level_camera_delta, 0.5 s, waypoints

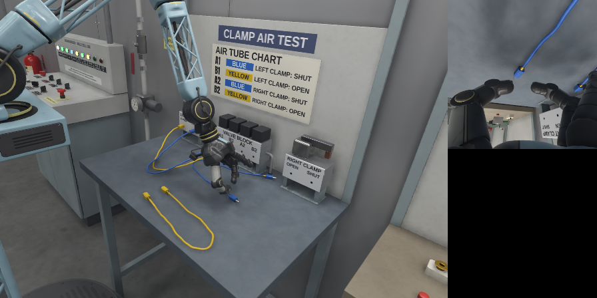R 53 527 817, 43 89 -15, 39 -4 92, 31, tips 0 -28 157, 30 124 157, 0 26 160, -30 125 157. Camera 577, 2 43 90, 100 -5 0

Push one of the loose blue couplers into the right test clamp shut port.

R502544496502498505499t500501500i500499501m500499500r500500500
